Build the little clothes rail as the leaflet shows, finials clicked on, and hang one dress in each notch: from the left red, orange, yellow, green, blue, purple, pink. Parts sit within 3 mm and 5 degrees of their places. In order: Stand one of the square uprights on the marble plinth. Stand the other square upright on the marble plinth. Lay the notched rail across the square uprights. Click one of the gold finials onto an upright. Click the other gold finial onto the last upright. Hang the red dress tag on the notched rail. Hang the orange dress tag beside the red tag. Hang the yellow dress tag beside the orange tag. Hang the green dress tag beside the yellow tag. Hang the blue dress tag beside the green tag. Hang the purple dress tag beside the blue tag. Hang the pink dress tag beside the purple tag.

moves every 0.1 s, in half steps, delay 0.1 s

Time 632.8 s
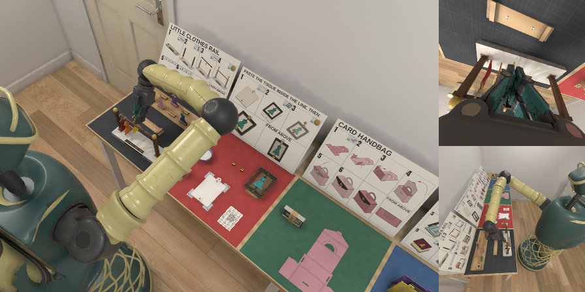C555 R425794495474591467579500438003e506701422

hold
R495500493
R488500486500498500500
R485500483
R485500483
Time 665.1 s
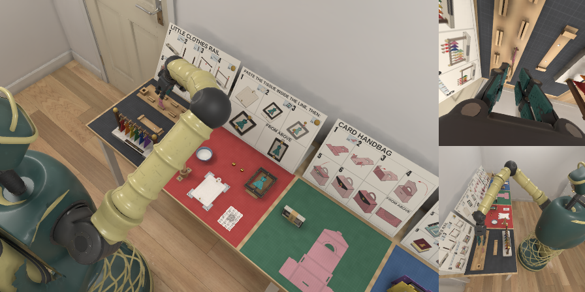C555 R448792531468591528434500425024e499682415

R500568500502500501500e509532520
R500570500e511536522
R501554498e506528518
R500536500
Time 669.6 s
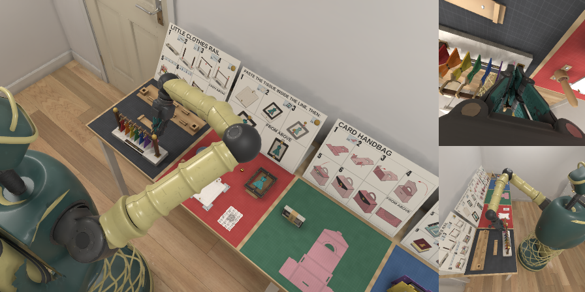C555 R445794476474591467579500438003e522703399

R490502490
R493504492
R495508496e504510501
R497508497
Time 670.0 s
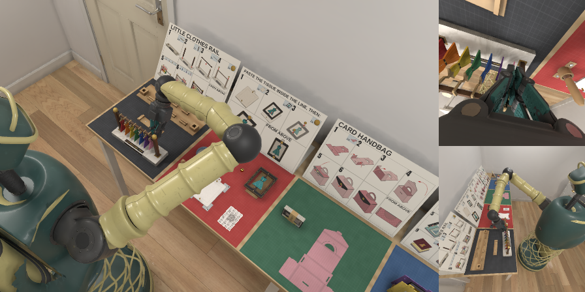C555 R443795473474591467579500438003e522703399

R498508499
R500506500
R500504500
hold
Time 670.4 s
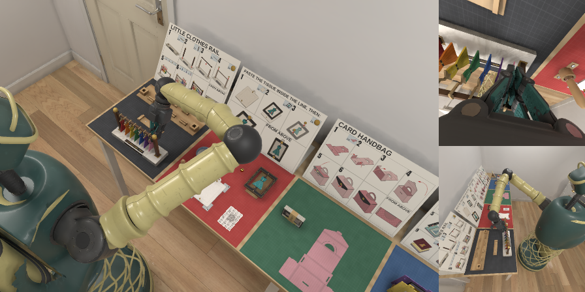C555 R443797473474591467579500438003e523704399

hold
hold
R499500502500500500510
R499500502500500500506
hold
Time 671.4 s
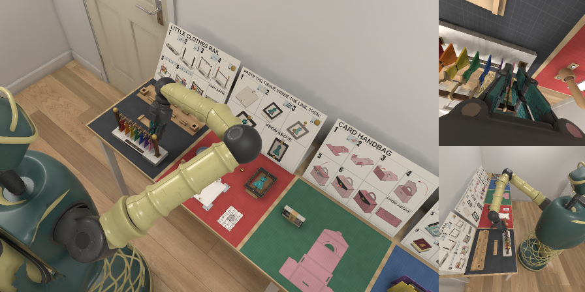C555 R445794475474591467579500438012e522703399

R522440530e494484495
R525426536500500500540e491480495
R524416534500500500540e489474494
R518414525500500500540e487470494
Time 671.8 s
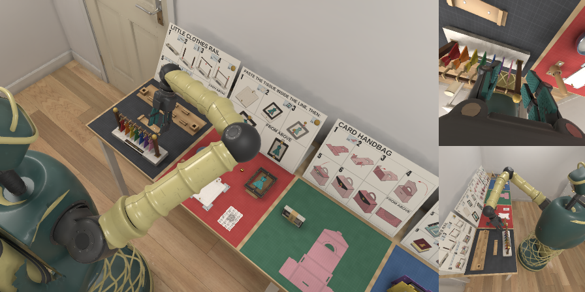C555 R450778482473591467579501438074e520699398

R512424517500500500540e489472491
R507444511500498500528e491480495
R503464505e494488498
R502478504498500499500e496492499
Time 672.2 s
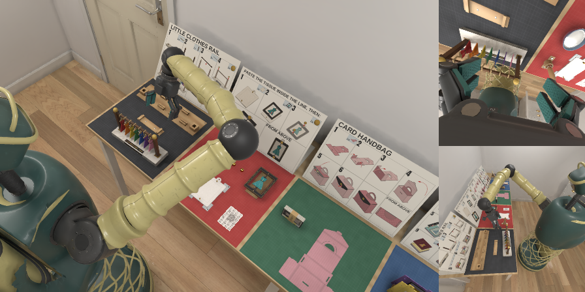C555 R452767484473591467579501439112e519694396

R500488503
hold
hold
hold
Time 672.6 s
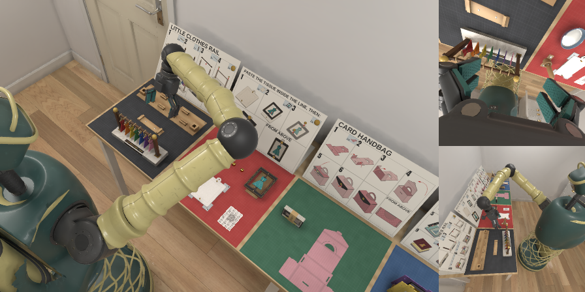C555 R452766484474591467579500438112e518693396

hold
hold
hold
hold
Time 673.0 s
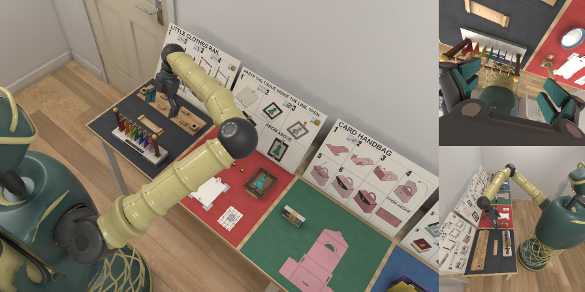C555 R452766484474591467579500438112e518693396

hold
hold
hold
hold
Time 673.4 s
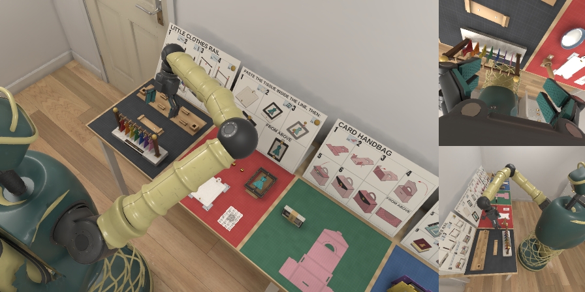C555 R452766484474591467579500439112e518693396

done
